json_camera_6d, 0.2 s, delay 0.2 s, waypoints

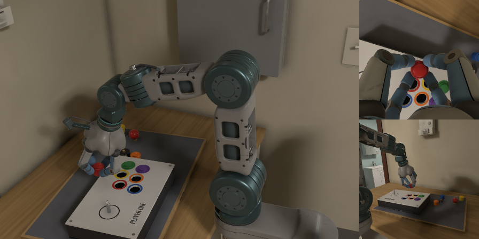R -222 126 1151, -29 72 63, 66 -32 68, 29, tips 0 -23 156, 24 0 157, 0 25 157, -23 0 157. Base. Camera 821, -4 -86 -51
{"arm": {"position": [-0.222, 0.126, 1.151], "rotation": [-0.691, -0.610, 0.387, 0.662, -0.320, 0.678], "gripper": 0.029, "thumb": [0.000, -0.023, 0.156], "index": [0.024, 0.000, 0.157], "middle": [0.000, 0.025, 0.157], "ring": [-0.023, 0.000, 0.157]}, "base": [0.000, 0.000, 0.000]}

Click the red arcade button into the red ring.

{"arm": {"position": [-0.169, 0.147, 1.155], "rotation": [-0.725, -0.584, 0.364, 0.624, -0.336, 0.706], "gripper": 0.013, "thumb": [0.000, -0.019, 0.155], "index": [0.017, 0.000, 0.154], "middle": [0.000, 0.016, 0.154], "ring": [-0.019, 0.000, 0.155]}, "base": [0.000, 0.000, 0.000]}
